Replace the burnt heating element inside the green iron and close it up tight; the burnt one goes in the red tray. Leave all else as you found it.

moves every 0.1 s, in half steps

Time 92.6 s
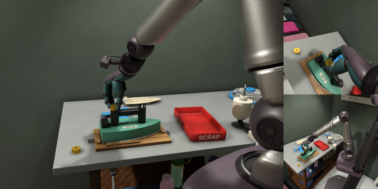C519 R477575441501600499431501572017t514531624i525562625m506563625r490542556l478542551e543466375

R502498499501438502500e574512575
R502498499501438502500
R501498497499428503500e575530586
R501498497499410503500
R501496497499388503500
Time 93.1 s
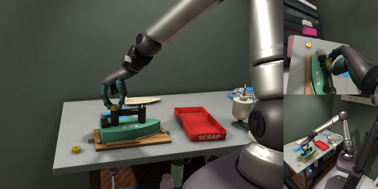C519 R477576441501600500404501529017t513531624i525562625m506563625r490542556l478542551e558470391

R501496497499372503500
R502496499499362503500t504516495i498491498r500501500
R502496499499356503500
R502496499499354503500
R503498497499354503500
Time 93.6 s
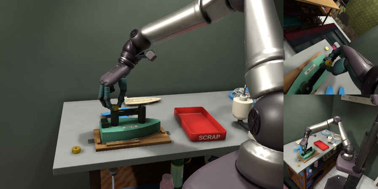C519 R476575441500600500423500436017t515530625i524562626m506562625r490543556l478542551e565489415

R503498497498356501500
R503498497500356500500
R503498497500362500500t501513496i498494498m500495498
R503498497499392498500t500504499i500498499m500498499
R504498499499428498500t500499500i500501500m500501500
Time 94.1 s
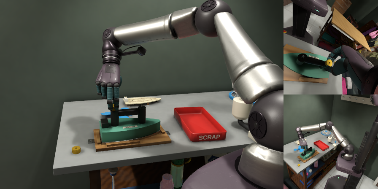C519 R476575441499600499503500400019t515529625i524562625m506562625r490543556l478542551e548505426

R504498499499462498500t500497500i500503500m500504500
Rt500496500i500507500m500506500
Rt500495500i500507500m500506500r500500503l500499501
Rt500497500i500504500m500503500r500499504l501498505
Rt500499500r500498507l501497505
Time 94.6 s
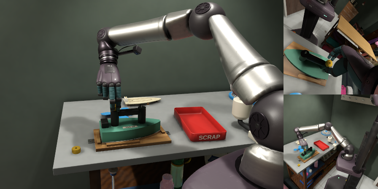C519 R477575441500600499515499401031t515523625i524569625m506569625r490542559l479540554e544507426

Rt500501500r500499504l501498506
Rr500500503
R502498499502510499500r500500502l500500503
R502498499502524499500
R502498499502556499500r500500502
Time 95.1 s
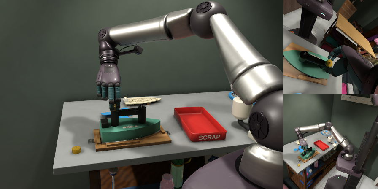C519 R477575441500600500507500400030t515524625i524569625m506569625r490541564l479539559e545506426

R502498499502592499500r500499501l500500501
R502498499503624501500r500499501
R501498497501640502500r500499501
R501496497501646502500
R502498499499648503500
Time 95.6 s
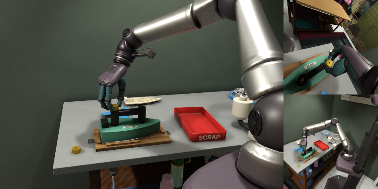C519 R476575441501600501429502430030t515524625i524569625m506569625r490540566l478539560e561494420

R502498499501650502500
R504500499501650502500
R504500499501642502500
R504500501503630501500
R504498501503618501500
